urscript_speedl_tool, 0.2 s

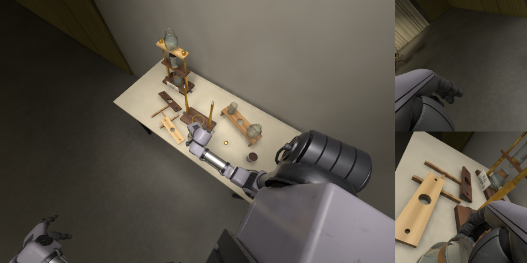R -30 838 338, 0 100 0, -41 0 91, 46, tips 15 16 124, 23 77 125, 5 77 126, -13 74 122, -34 74 109. L -600 737 -144, 0 100 0, 81 0 -59, 96, tips 15 12 123, 26 -105 124, 5 -106 125, -16 -106 122, -40 -102 103. Base. Camera 932, 0 92 39, 100 0 0

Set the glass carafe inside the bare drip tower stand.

speedl(in_tool([0.000, 0.000, 0.000, 0.00, 0.00, 0.00]), a=5) # right
rq_move(174) # right
set_thumb([0.002, 0.016, -0.005]) # right
set_index([0.000, -0.015, -0.005]) # right
set_middle([0.000, -0.014, -0.005]) # right
set_ring([0.001, -0.007, 0.000]) # right
set_little([0.000, -0.006, 0.000]) # right
speedl(in_tool([0.000, 0.000, 0.000, 0.00, 0.00, 0.00]), a=5) # left
rq_move(0) # left
set_thumb([0.000, 0.000, 0.000]) # left
set_index([0.000, 0.000, 0.000]) # left
set_middle([0.000, 0.000, 0.000]) # left
set_ring([0.000, 0.000, 0.000]) # left
set_little([0.000, 0.000, 0.000]) # left
set_base([0.000, 0.000, 0.00])
